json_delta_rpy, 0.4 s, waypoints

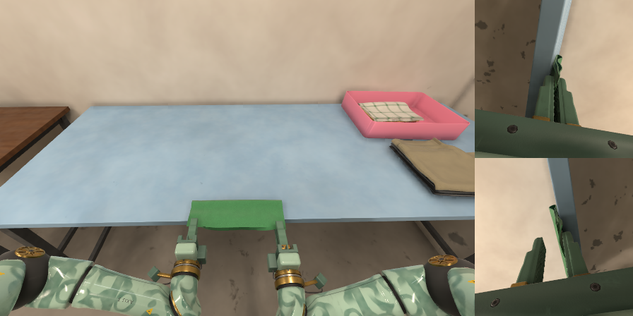R 450 -122 13, 100 1 -2, -2 -1 -100, 24. L 467 128 9, 99 3 -11, 11 -2 99, 3. Base. Head 0 42. Camera 161 0 551, 74 0 -67, 0 -100 0

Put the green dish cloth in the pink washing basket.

{"right": {"position": {"x": 10.7, "y": 0.0, "z": -0.7}, "rotation": {"roll": 0.0, "pitch": -0.7, "yaw": 0.0}}, "left": {"grip": 0.00}, "head": {"pan": 0.0, "tilt": -0.1}}
